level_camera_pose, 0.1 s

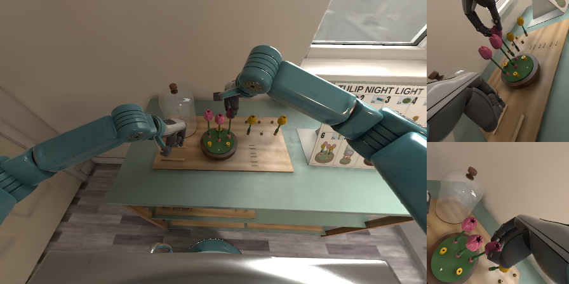R 60 361 397, 0 100 0, -17 1 99, 19, tips 14 28 124, 24 62 125, 5 62 125. L -118 452 325, 0 100 0, -49 0 -87, 0, tips 21 -44 80, 18 -47 124, 6 -43 74. Base. Camera 548, 0 80 59, 100 0 0
R515590349500600500483501599019t500500500i500500500m500500500 L470613331500600500451500413000t500500500i500500500m500500500 B500500500

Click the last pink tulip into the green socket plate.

R515591349500600500483500599004t505535485i496480492m500484492 Lt500499500i500499500m501500501
